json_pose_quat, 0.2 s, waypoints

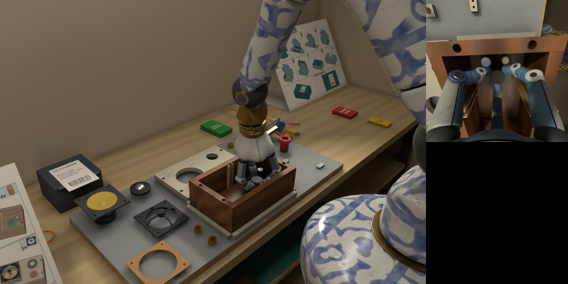R 442 -44 57, 0 -17 -99, -85 53 -10, 24, tips 0 -20 146, 19 8 146, -17 10 144. Base. Camera -30 545 584, 64 -60 -49, -68 -73 0
{"arm": {"position": [0.442, -0.044, 0.057], "rotation": [0.040, 0.481, -0.873, 0.077], "gripper": 0.024, "thumb": [0.000, -0.020, 0.146], "index": [0.019, 0.008, 0.146], "middle": [-0.017, 0.010, 0.144]}, "base": [0.000, 0.000, 0.000]}

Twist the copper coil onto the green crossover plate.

{"arm": {"rotation": [0.042, 0.481, -0.872, 0.082], "gripper": 0.023, "thumb": [0.000, -0.020, 0.145], "index": [0.018, 0.007, 0.146], "middle": [-0.016, 0.010, 0.143]}}
